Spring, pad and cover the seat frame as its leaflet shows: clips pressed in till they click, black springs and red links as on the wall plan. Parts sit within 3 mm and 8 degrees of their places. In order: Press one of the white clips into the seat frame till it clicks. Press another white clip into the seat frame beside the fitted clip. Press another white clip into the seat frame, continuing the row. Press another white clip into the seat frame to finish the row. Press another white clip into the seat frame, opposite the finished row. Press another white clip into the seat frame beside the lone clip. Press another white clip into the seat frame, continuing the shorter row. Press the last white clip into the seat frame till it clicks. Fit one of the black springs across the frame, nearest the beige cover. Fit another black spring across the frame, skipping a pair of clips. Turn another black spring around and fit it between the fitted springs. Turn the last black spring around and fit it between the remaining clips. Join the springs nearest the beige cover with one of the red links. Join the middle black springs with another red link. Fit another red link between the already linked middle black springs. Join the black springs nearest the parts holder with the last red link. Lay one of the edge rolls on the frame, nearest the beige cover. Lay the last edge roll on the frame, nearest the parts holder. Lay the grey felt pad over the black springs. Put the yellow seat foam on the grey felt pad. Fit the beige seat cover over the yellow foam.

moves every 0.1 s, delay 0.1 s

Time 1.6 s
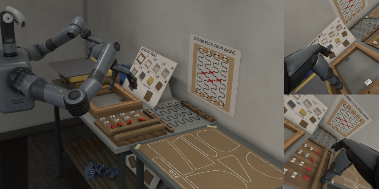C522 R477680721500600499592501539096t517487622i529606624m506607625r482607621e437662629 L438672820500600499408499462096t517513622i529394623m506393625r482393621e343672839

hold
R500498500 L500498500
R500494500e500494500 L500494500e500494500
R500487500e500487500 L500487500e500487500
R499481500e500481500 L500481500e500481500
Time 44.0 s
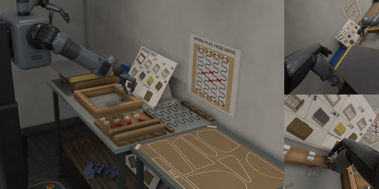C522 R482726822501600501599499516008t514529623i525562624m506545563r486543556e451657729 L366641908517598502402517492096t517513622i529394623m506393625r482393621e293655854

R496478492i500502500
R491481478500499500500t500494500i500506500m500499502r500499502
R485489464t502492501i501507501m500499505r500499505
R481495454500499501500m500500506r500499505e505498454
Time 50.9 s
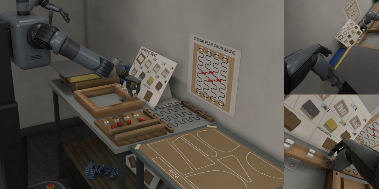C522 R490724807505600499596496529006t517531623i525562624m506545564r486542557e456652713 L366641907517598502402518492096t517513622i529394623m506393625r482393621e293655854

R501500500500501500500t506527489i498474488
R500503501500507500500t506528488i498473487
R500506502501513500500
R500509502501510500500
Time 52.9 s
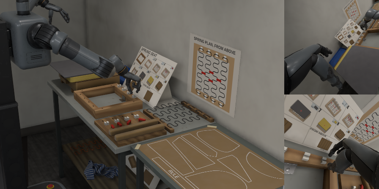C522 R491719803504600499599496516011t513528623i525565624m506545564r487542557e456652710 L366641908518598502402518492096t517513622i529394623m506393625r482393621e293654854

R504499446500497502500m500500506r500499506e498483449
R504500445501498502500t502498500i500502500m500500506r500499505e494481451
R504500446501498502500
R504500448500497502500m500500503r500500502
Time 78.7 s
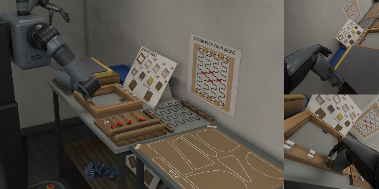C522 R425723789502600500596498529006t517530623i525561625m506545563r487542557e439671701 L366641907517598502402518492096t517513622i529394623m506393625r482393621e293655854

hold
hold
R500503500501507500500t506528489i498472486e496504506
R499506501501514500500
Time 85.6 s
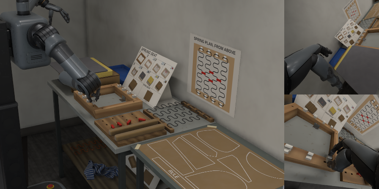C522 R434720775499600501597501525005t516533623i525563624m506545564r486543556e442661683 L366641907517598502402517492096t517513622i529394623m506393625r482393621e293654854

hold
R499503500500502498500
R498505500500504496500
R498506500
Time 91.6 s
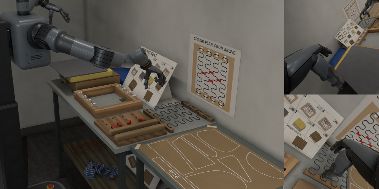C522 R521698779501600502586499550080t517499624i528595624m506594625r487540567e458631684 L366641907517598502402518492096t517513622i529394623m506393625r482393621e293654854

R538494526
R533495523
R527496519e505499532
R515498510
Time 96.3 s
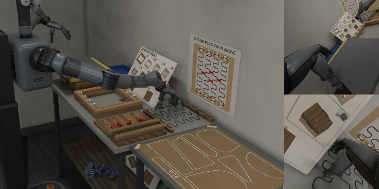C522 R539735791501600503586498551072t517502624i528590625m506591625r487540565e462666708 L366670907517598502402518492096t517513622i529394623m506393625r482393621e294683854

Ri500494500r500500497
Rm500496500r500500497
Rr500500497
R499498500
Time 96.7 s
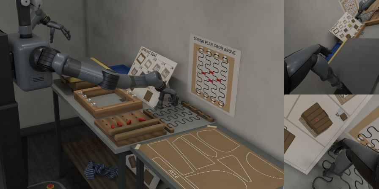C522 R539735791501600503586498551071t517503624i527590625m506590625r487540561e462666708 L366670907517598502402517492096t517513622i529394623m506393625r482393621e294683854

R499489500r500501497
R499478499
R496466498
R490460493t500509500r500501499e503479479
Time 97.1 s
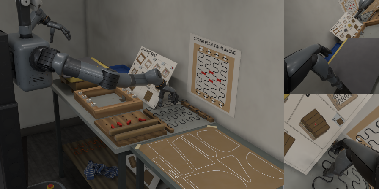C522 R539730791501600503586498551070t517503624i528590625m506589625r487541558e463664707 L366670907517598502402517492096t517513622i529394623m506393625r482393621e294683854

R477467484
R464480475
R456492470
R454497469
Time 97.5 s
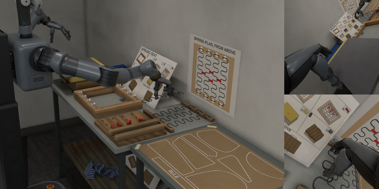C522 R530717785502600503586497551070t516504624i528590625m506589625r487542557e462657693 L366670908517598502402517492096t517513622i529394623m506393625r482393621e294684854

R453501469
R454501470e482482463
R453501472499501501500e482478468
R452501474
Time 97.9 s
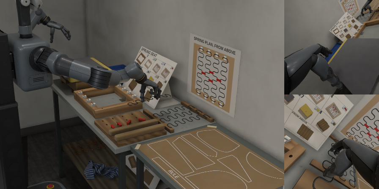C522 R510716771502600503586497551070t516504624i528590625m506589625r487542557e455651674 L366670907517598502402518492096t517513622i529394623m506393625r482393621e294683854

R450502486
R449502501
R453502519
R459503534
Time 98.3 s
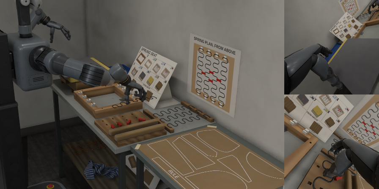C522 R489716765502600502587497550070t516504624i528590625m506589625r487542557e449645665 L366670907517598502402518492096t517513622i529394623m506393625r482393621e294683853

R465503544
R469502546e519534538
R469502546t502509500r500501499e518529544
R469501546e514529548
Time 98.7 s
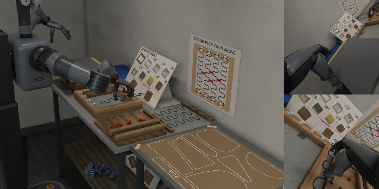C522 R473717782501600502587498550070t516504624i528590625m506589625r487542557e455659677 L366670907517598502402517492096t517513622i529394623m506393625r482393621e294683854

R469501546e510526550
R469502547e507522553
R470502546e503519554
R470502545t500507501m500498500e499516553
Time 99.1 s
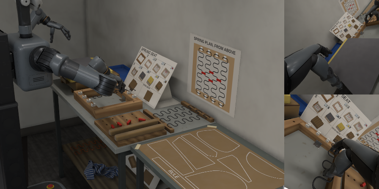C522 R460718801501600502587498550069t517504624i528590625m506589625r486543556e460670699 L366670907517598502402517492096t517513622i529394623m506393625r482393621e294683854

R470501546t500506501e496512553
R471501544i500495501m500499500e493509551
R473501540t501509500i500495500m500498499e490506546
R476501536501499499500i500494500e489504540
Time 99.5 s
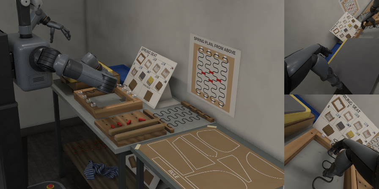C522 R447719821500600502587499550070t517503624i528590625m506589625r486543556e458675722 L366670907517598502402517492096t517513622i529394623m506393625r482393621e294684854

R480500529t501510500i500493500m500497500e489502532
R485500522e491502524
R492500512t501509500e495500513
hold
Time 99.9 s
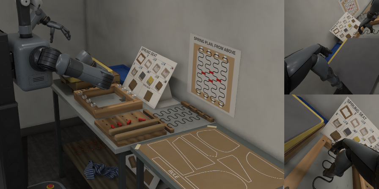C522 R438719834501600502586498550069t517504624i528590625m506589625r486543556e453676737 L366670907517598502402517492096t517513622i529394623m506393625r482393621e294683854

hold
Rt500507501
Rt500506501i500495501m500498500
Rm500499500
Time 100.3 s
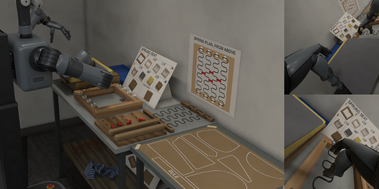C522 R437719835501600502586498550069t517504624i528590625m506589625r486543556e453676738 L366670907517598502402517492096t517513622i529394623m506393625r482393621e294683854

R500502499503500502500t501509500i500494500m500498499
R500507498507499506500t501510500
R500510498507499506500
R501510499504500503500i500493500m500497500
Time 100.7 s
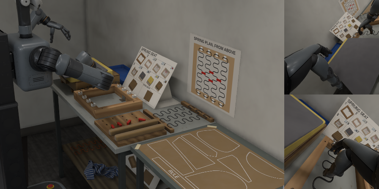C522 R437721835497600507586499551069t517504624i528590625m506589624r486543556e453678735 L366670908517598502402518492096t517513622i529394623m506393625r482393621e294684854

R500509500
R500508500
R500506500t501508501i500494501
R500504500t501507501m500498500
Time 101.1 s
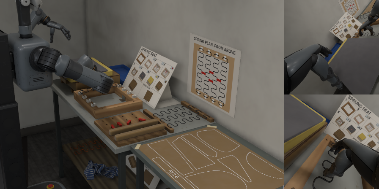C522 R437725835494599510586499551069t517504624i528590624m506589624r486543556e453681732 L366670908517598502402518492096t517513622i529394623m506393625r482393621e294684854

R500503500
Rt501509500m500498500
Rt500510500
Ri500493500m500497500
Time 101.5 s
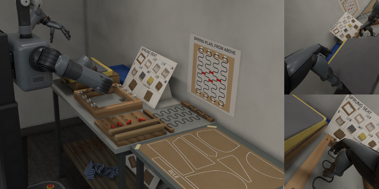C522 R437726835495599511586499551069t517504624i528590625m506589625r486543556e453681732 L366670907517598502402518492096t517513622i529394623m506393625r482393621e294684854

hold
Rt500504500i500497500m500499500
Rt501500500i500500501m500501500
Rt500499500i500501500
Rt500498500i500501500m500502500
Rt500498500i500502500m500503500
Rt500498500i500502500m500504500
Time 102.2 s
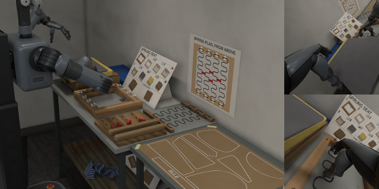C522 R437726835495599511586499551073t517502624i528592625m506589625r486543556e453681732 L366670907517598502402518492096t517513622i529394623m506393625r482393621e294684854

Ri500502500m500505500
Ri500501500m500505500
Ri500499500m500505500
Ri500499500m500506499
R501496500
R501488500
R502484502498500500500m500502500
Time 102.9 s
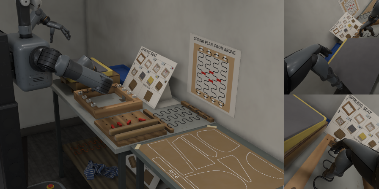C522 R437725835495599511586499551077t517500624i528593625m506594624r486543556e453681732 L366670907517598502402518492096t517513622i529394623m506393625r482393621e294684854

R505487504495500498500r500499502
R505494504493500497500t500499500i500501500m500499501r500499505
R505501504494501497500r500499505
R504503503496501498500r500499505e500494509
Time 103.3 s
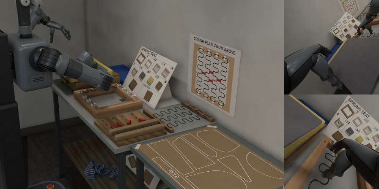C522 R439720836497600505586500551078t517500624i528593625m506596624r487542558e453678736 L366670907517598502402518492096t517513622i529394623m506393625r482393621e294684854

Rr500499505
Rr500499504
Rr500499503
hold
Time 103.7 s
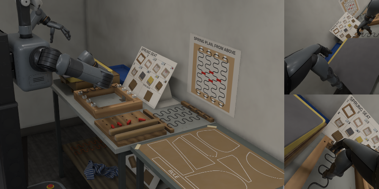C522 R440721836499600501587500550079t516499624i528594625m506595625r487541565e453676738 L366670907517598502402517492096t517513622i529394623m506393625r482393621e294684854

R500502500
R500504500
R499505500499499500500
R499505500
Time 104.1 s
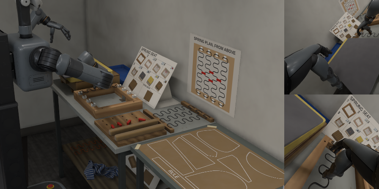C522 R440722836499600501587500550079t516499624i528594625m506596625r487540566e453677738 L366670907517598502402518492096t517513622i529394623m506393625r482393621e294684854

R499506500500500501500
R499507500m500498500
R499508500t501500500
hold
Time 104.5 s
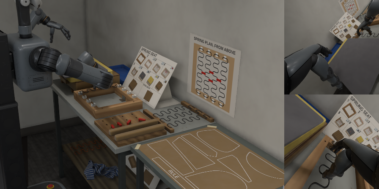C522 R440722837499600501587500550080t516499623i528595625m506596624r487540566e453677738 L366670907518598502402518492096t517513622i529394623m506393625r482393621e294684854

Rt501500500m500497500
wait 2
R499502499
R499496498m500497501
R500487499m500496501
R501479497
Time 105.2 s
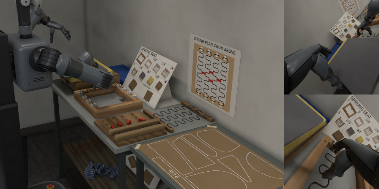C522 R439722836498600501586501550080t517499623i528595625m506596624r487540566e453677738 L366670907517598502402517492096t517513622i529394623m506393625r482393621e294684854

R511478487m500501500
R522482475e514490473
R531490466500500500500
R535497461
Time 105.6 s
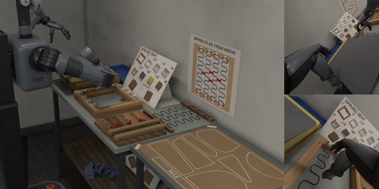C522 R444714831499600501586501550079t517499623i528594625m506594625r487540566e456674733 L366670908518598502402518492096t517513622i529394623m506393625r482393621e294683854

R537500459 L501500499
R536500460e507490452 L500500500
R536500460500500499500e504487452 L499500500
R536500460e500487453
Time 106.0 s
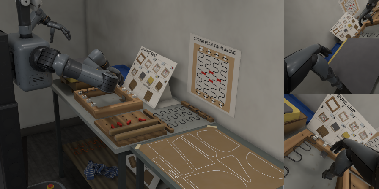C522 R460713814499600501586500550079t517499623i528594625m506594625r487540566e461671712 L366670907517598502402518492096t517513622i529394623m506393625r482393621e294683854

R536500460e498484454
R536500460
R536500460500500500500
R536500460
